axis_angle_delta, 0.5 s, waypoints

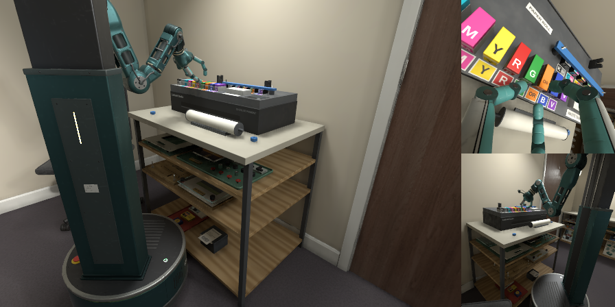R 378 -318 987, 28 -63 -73, -68 -66 31, 42, tips 0 -29 153, 25 15 152, -25 15 152. Base. Camera -897 -460 1107, 92 -1 -38, -1 -100 2

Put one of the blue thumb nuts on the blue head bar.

position: 0.7 5.5 -3.2; rotation: -0.52 0.31 0.80 34.0; gripper: 4.2; index: -0.1 0.0 0.0; middle: 0.1 0.0 0.0
base: 0.0 0.0 0.0
